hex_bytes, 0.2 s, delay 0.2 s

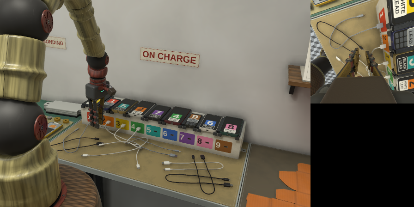R -228 590 1143, -5 100 4, 57 0 82, 23. Base. Camera 682, 1 40 92, 100 -3 0

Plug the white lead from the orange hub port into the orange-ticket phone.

77A7778558277EA4ABD3B800800800
